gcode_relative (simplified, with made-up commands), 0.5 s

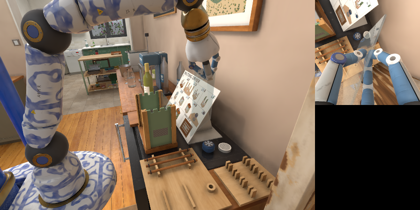R 583 -27 391, 44 32 -84, 63 -78 4, 0, tips 0 -9 146, 5 4 145, -5 4 146. Base. Camera 303 -470 539, 21 87 -44, 96 -27 -6

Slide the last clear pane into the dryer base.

G91 G1 X-66.1 Y89.5 Z48.3 A2.4 B0.5 C18.5 S38.7
